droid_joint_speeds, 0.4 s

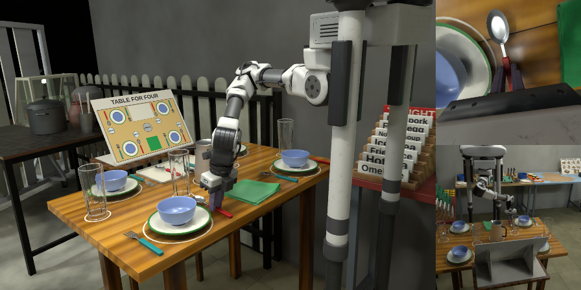R joints 18 94 -119 140 -122 76 126, 486 210 762, 23 2 -97, 3 -100 -1, 14. Torso joints 634. Base. Camera -231 838 1216, 71 -65 -27, -68 -73 -5

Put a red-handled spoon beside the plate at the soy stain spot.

[-0.01, -0.01, -0.02, -0.01, -0.03, 0.01, 0.01, 0.74, 0.000, 0.000, 0.000, 0.000]
